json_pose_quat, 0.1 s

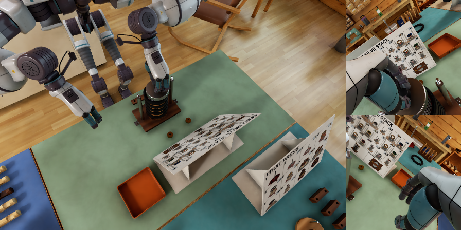R 700 -201 232, 0 0 -100, 97 25 0, 38, tips 22 29 153, 33 87 154, 9 88 154. L 706 92 252, 0 0 -100, -100 -8 0, 15, tips 21 -38 154, 34 -73 155, 9 -73 154. Base. Camera 1147 -133 937, -37 27 -89, 51 86 5
{"right": {"position": [0.700, -0.201, 0.232], "rotation": [0.001, 0.613, 0.790, 0.000], "gripper": 0.038, "thumb": [0.022, 0.029, 0.153], "index": [0.033, 0.087, 0.154], "middle": [0.009, 0.088, 0.154]}, "left": {"position": [0.706, 0.092, 0.252], "rotation": [0.001, -0.736, 0.677, 0.001], "gripper": 0.015, "thumb": [0.021, -0.038, 0.154], "index": [0.034, -0.073, 0.155], "middle": [0.009, -0.073, 0.154]}, "base": [0.000, 0.000, 0.000]}

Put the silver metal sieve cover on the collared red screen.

{"right": {"gripper": 0.040, "thumb": [0.022, 0.028, 0.154], "index": [0.033, 0.088, 0.155], "middle": [0.009, 0.089, 0.155]}, "left": {"position": [0.697, 0.089, 0.250], "rotation": [0.000, -0.735, 0.678, 0.002], "gripper": 0.001, "thumb": [0.024, -0.055, 0.149], "index": [0.032, -0.063, 0.151], "middle": [0.008, -0.068, 0.152]}}
